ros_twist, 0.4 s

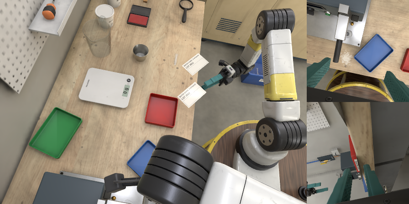R 305 -413 3, 76 65 0, 0 0 -100, 26. L 509 101 342, 0 0 -100, 0 -100 0, 110. Camera 557 133 863, -2 -42 -91, -98 -17 10

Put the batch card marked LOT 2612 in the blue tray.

right_twist: {linear: {x: 0.049, y: 0.043, z: -0.002}, angular: {x: 0.00, y: 0.00, z: 0.00}}
right_gripper: {position: 0.014}
left_twist: {linear: {x: 0.000, y: 0.000, z: 0.000}, angular: {x: 0.00, y: 0.00, z: 0.00}}
left_gripper: {position: 0.110}
